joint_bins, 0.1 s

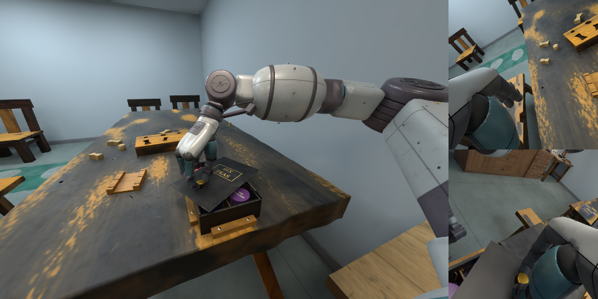R joints -24 118 71 116 138 -71 -57, 556 -185 1080, 0 -1 -100, -26 97 -1, 6, tips 22 39 153, 24 75 154, 9 56 78. L joints 150 58 -74 111 87 -99 53, 649 251 1286, 0 0 -100, -100 0 0, 119, tips 21 14 152, 30 -130 154, 6 -130 154. Torso joints 340. Base. Head -34 24. Camera 239 -52 1324, 76 -51 -41, -56 -83 0

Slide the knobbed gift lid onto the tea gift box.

128 128 127 129 127 129 129 0 128 128 128 128 128 128 128 128 128 128 128 128 128 128 128 128 255 128 128 128 128 128 128 128 128 128 128 128 128 128 128 128
